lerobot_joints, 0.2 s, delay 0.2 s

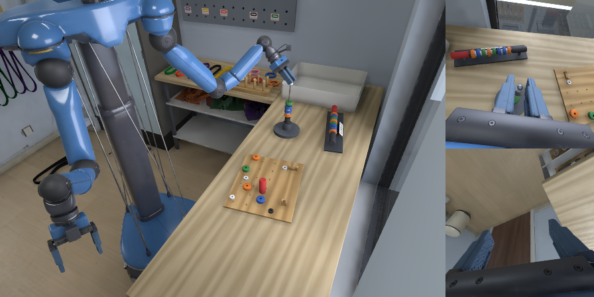R joints 23 20 110 0 -108 -23, 548 -417 241, 35 -15 -93, 3 99 -15, 94. L joints 77 31 96 40 -100 134, 346 733 312, 69 17 -71, 24 -97 0, 20. Torso joints 716. Base. Camera 1205 -366 1003, -62 47 -63, 64 77 -6
{"right_j1.pos": 23.3, "right_j2.pos": 20.0, "right_j3.pos": 110.2, "right_j4.pos": 0.1, "right_j5.pos": -108.0, "right_j6.pos": -23.2, "right_grip.pos": 100, "left_j1.pos": 76.8, "left_j2.pos": 30.8, "left_j3.pos": 96.4, "left_j4.pos": 39.9, "left_j5.pos": -100.0, "left_j6.pos": 134.0, "left_grip.pos": 22, "t1.pos": 715.7, "forward.pos": 0.0, "left.pos": 0.0, "turn_left.pos": 0.0}

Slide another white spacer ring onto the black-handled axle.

{"right_j1.pos": 23.4, "right_j2.pos": 20.0, "right_j3.pos": 110.2, "right_j4.pos": 0.1, "right_j5.pos": -108.0, "right_j6.pos": -23.2, "right_grip.pos": 100, "left_j1.pos": 76.9, "left_j2.pos": 25.3, "left_j3.pos": 89.5, "left_j4.pos": 39.1, "left_j5.pos": -90.4, "left_j6.pos": 126.1, "left_grip.pos": 0, "t1.pos": 715.8, "forward.pos": 0.1, "left.pos": -0.1, "turn_left.pos": 0.0}
